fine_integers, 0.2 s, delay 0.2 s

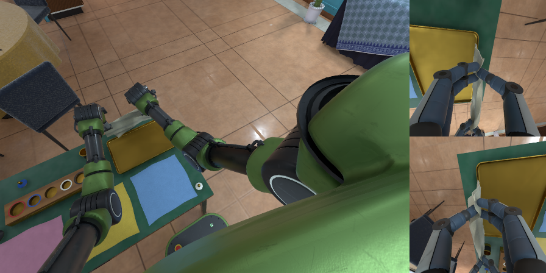R 753 -79 157, 17 0 -99, -99 1 -17, 0, tips 0 -6 142, 12 7 144, -12 7 144. L 756 106 157, 17 0 -99, 99 -2 17, 0, tips 0 7 142, 12 -5 143, -12 -5 144. Base. Head -32 60. Camera 93 -35 902, 42 -27 -87, -53 -85 0
75260,-7878,15714,-21180,21475,-1819,0,0,-603,14174,1152,664,14429,-1151,663,14435,75649,10645,15708,21494,21163,1838,0,0,689,14241,1151,-547,14343,-1152,-454,14370,0,0,0,-5589,10469

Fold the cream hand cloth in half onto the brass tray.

73876,-7806,12699,-20700,20986,-2688,0,0,1008,13271,1152,-626,13814,-1152,-730,13738,74748,10637,11774,21030,20701,2650,0,0,-974,13271,1152,694,13750,-1151,731,13763,3,-10,0,-5569,10472
